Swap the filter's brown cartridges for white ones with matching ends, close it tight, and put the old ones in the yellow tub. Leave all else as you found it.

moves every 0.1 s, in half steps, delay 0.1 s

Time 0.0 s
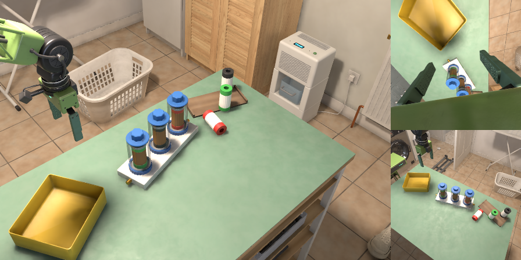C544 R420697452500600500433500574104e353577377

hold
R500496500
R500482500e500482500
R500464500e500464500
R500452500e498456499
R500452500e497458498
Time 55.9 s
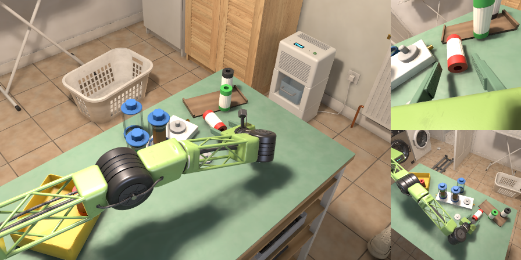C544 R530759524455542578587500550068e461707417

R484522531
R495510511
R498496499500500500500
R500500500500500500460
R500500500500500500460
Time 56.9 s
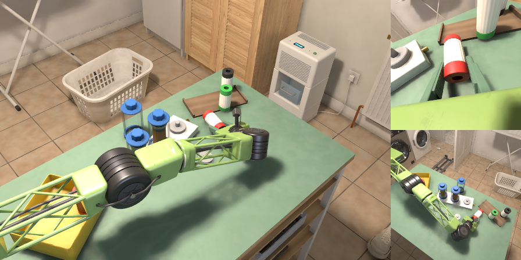C544 R528762528455542578587500550044e460710420

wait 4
R500462500509490482500
R500430500517480463500
R498426499522472445500
R500450500528466437500
R498456499529462435500
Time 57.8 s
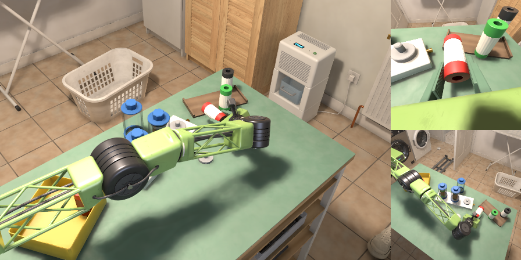C544 R528749528456546577567460563044e459699420

R497458498527460434500
R491462496526458433500
R483468496524454435500
R477470494521452437500
R473476494519450438500
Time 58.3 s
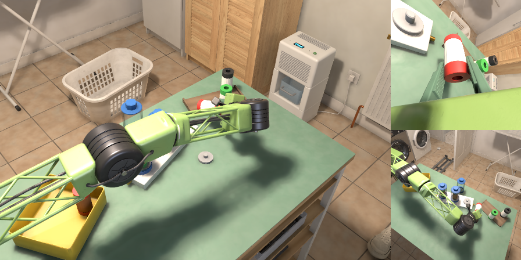C544 R524739527457556571500422562044e455686421

R465478491517448439500
R461484491514446442500
R456486490514442447500
R456490490513438448500
R456488490513436448500
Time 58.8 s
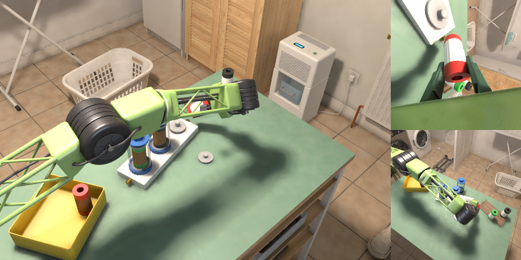C544 R513735524456570557432433530044e448668424

R455486489514434450500
R456486490515432452500
R457486488514430454500
R457488488513428456500
R456486490512426460500
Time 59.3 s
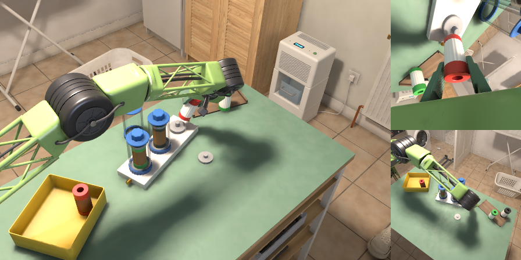C544 R501731521459582539410472467044e438653428

R459486489513424463500
R459490489512426467500
R465506491509438475500
R476526493505454482500
R489524498501474491500
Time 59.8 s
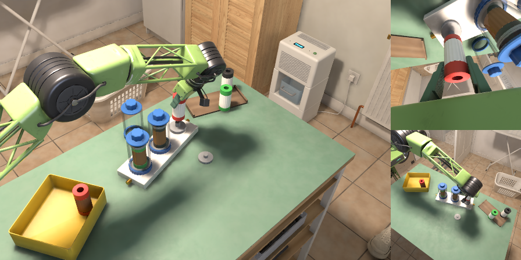C544 R491732519464590524443499418044e430644431

hold
hold
R500500500
R500502500
R500512500503500499500
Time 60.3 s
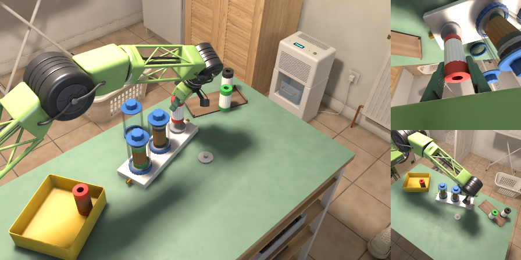C544 R491733519464590522446499416044e430645432

R500522500
R500524500
R499524502
R500522500
R500520500
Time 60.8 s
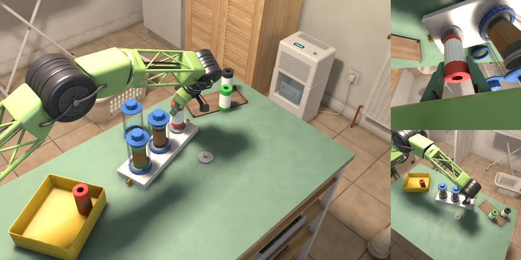C544 R491740519464590523446500416044e430647432

R500512500
hold
hold
R500502500500500500518
hold
hold
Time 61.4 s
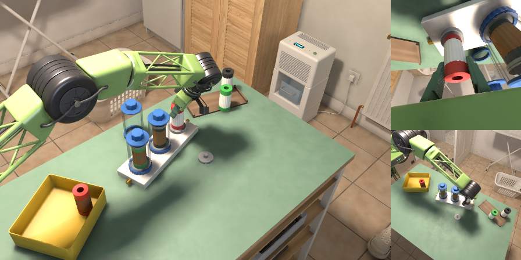C544 R491741519464590523446500416055e431647433

hold
hold
hold
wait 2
R514460493
R528424483501496498472
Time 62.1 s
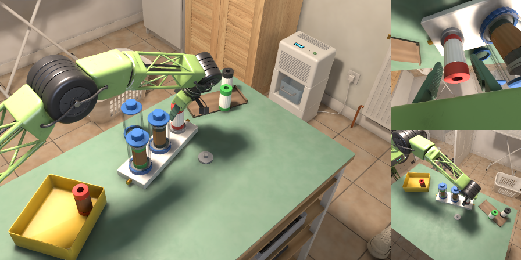C544 R492738518464590523446500416062e431647432

R532426471505480489500
R533460464506462477500
R542504451503450471500
R552540436501446467500
R557562430498444467500
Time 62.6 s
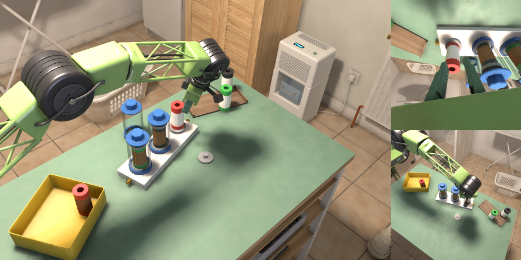C544 R503732506477596516481511403034e431640426

R555562428494444469500
R554564433491444470500
R552572441490444472500
R537580455491452477500
R522584474493462486500
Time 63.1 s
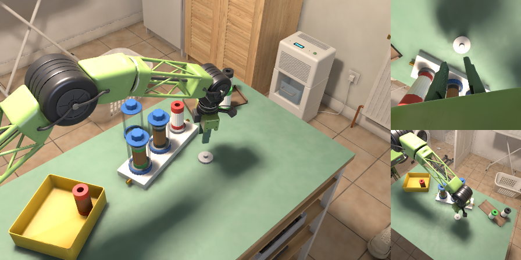C544 R517751489497600503534503406034e434642424

R509556489496478492500
R502518497
hold
R500502500500500500500
hold
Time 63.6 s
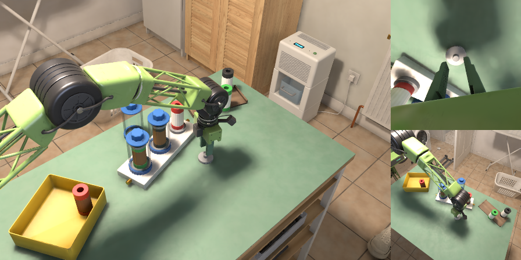C544 R518758488500600500543500410034e435644424

R500504500
R502530501
R502554501499500502500
R500542500
R500514500
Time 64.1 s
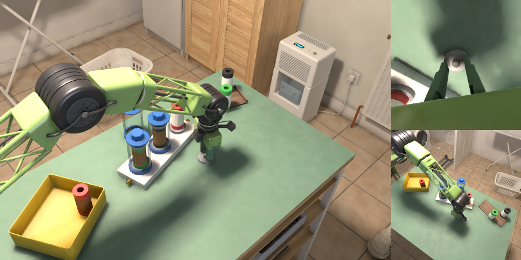C544 R518766488499600500543500410034e437649426

hold
R500502500500500500466
hold
hold
hold
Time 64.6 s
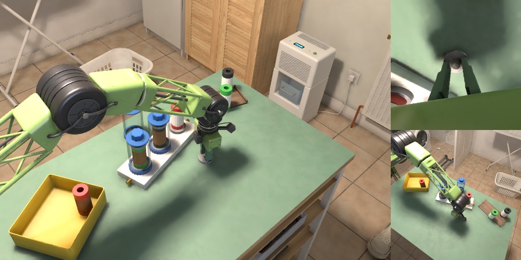C544 R518766488500600500543500410015e437649426

hold
hold
hold
hold
R500454500500498500500
R500408500500496500500
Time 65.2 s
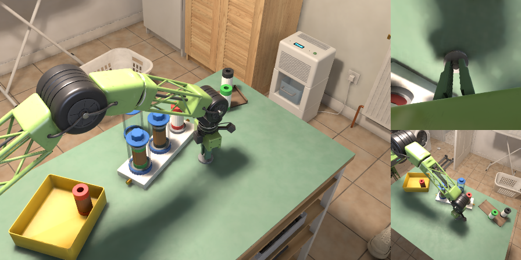C544 R518759488500600500544500410014e436647425

R498388499
R497400505500498500500
R486404517500496500500
R472406532500494500500
R457430550499494502500
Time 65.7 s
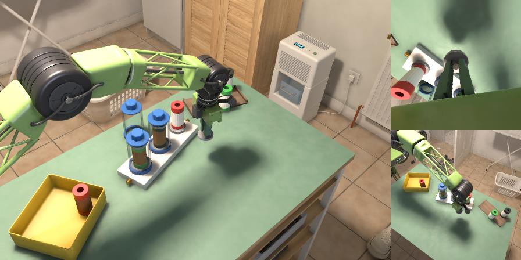C544 R515734491500600501547500412014e429634423

R444452566499492502500
R436468575500488500500
R433476578500488500500
R433482578500492500500
R437486573500494500500
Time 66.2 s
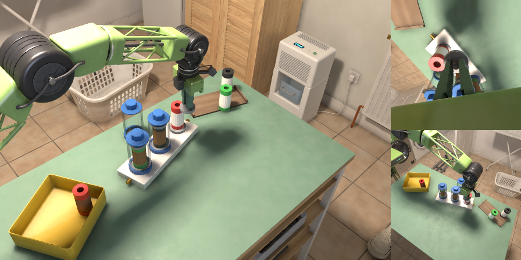C544 R496724514500600500555500417014e418631434

R461490544500496500500
R488498514
hold
hold
R496512499509500487500
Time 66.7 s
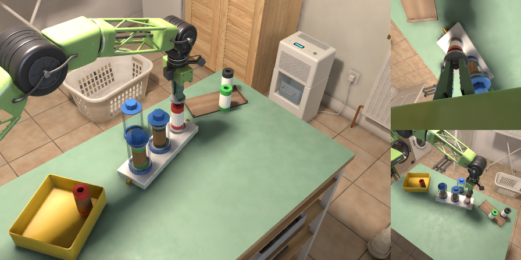C544 R493723517500600500556500417014e415632437

R492524497518500473500
R492520494517500475500
R498522499511500483500
R507518504506500492500
R512504508
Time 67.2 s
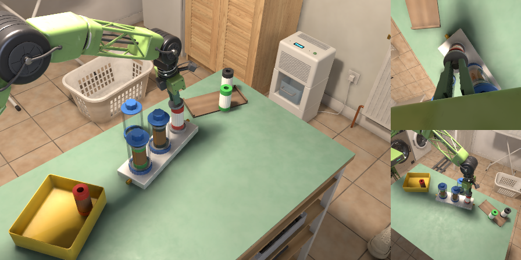C544 R492729517517598511556500417014e409621433

R509504504494500508500
R502508501488500518500
R498510499484500523500
R497508498486498522500
R497506498491498513500
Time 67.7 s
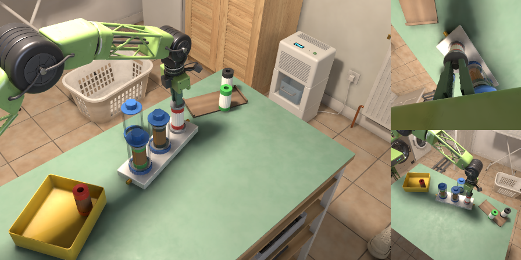C544 R493731518502600501557500418014e415632438

hold
hold
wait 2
R500498500
R500498500500500500515
hold
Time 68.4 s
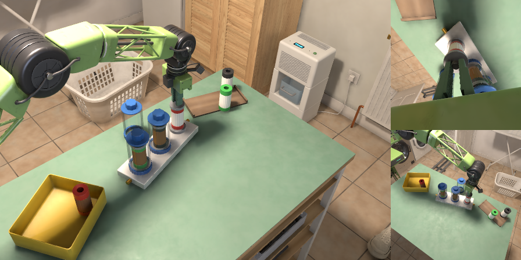C544 R493731517500600500557500418014e416634438

hold
hold
hold
hold
R493466500500498500529
R478436500
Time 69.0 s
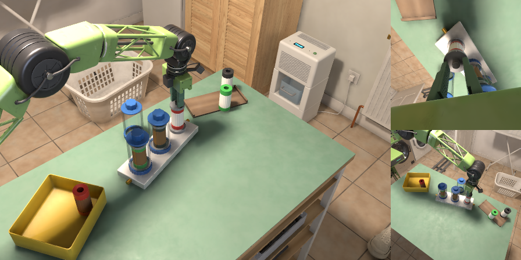C544 R492730517500600500557500418029e415632438

R447442496500496500500
R424474495500492500500
R411486493500492500500
R408486494500494500500
R409492492499494502500
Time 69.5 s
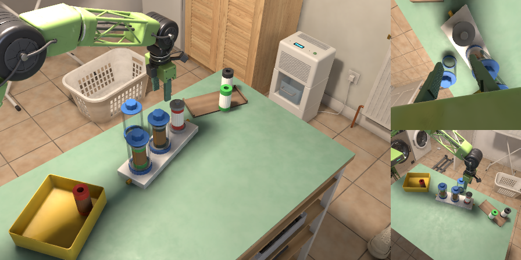C544 R474719516501600500562500421058e401615434

R411496493499494502500
R420506494500494500500
R435518497500494500500
R463518497
hold
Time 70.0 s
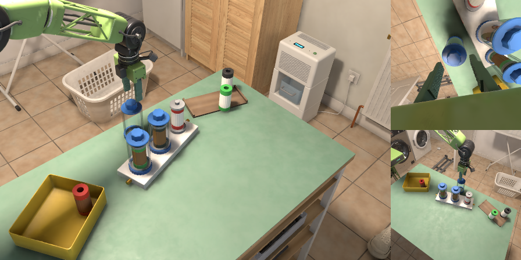C544 R453721515501600500566500425058e390606433

hold
hold
hold
hold
R501520503
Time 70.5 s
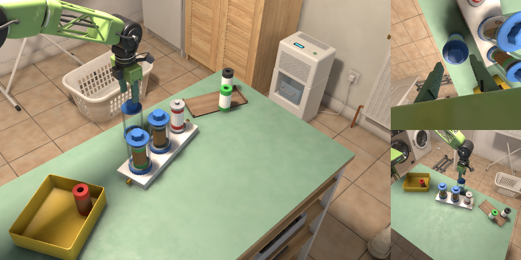C544 R453722515500600500566500425058e390606433

R501540503499500502500
R501548503
R502542501
R500524500
R500510500
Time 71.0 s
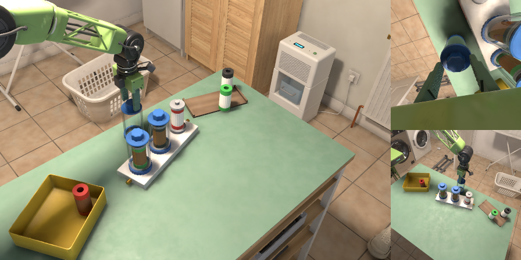C544 R453732515499600500566500425058e393610436

hold
R500500500500500500460
R500502500500500500460
R500500500500500500460
R500498500500500500460
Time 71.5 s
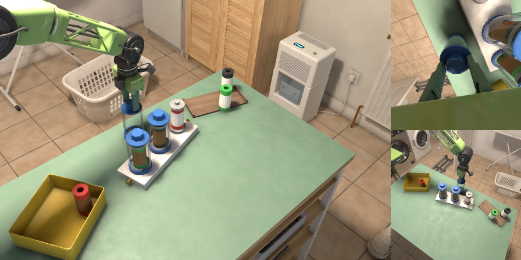C544 R453732515500600500566500425038e393610436

R500500500500500500490
R500500500500500500490
R500498500500500500490
hold
hold
R500500500
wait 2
R500454500500502500500
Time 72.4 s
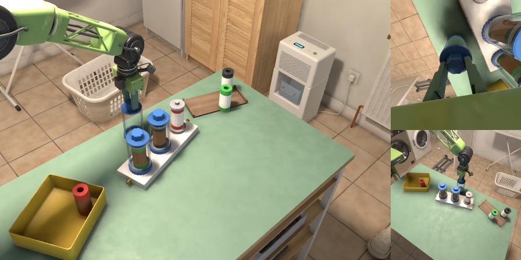C544 R453732515499600500566500425038e393610436

R500408500
R499384497500504500500
R502392501500504500500
R508396503500504500500
R518396502500504500500
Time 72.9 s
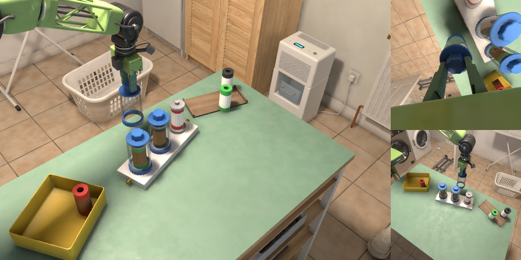C544 R453707515499600500564500423038e388601429

R542410502500504500500
R567428504500506500500
R588450506500506500500
R598470508501504498500
R604484507501504498500
